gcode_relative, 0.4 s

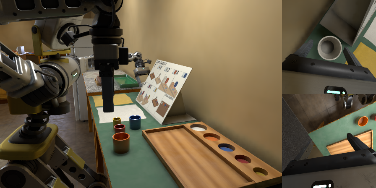R 263 -384 267, 0 0 -100, 0 100 0, 110. L 481 535 89, 27 -40 -87, -83 -56 0, 98. Base. Camera 283 -836 399, 11 96 -27, 99 -12 0

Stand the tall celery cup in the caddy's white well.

T2 G91 G1 X-0.2 Y-0.9 Z-17.8 A0.3 B-0.1 C0.0 S58.0
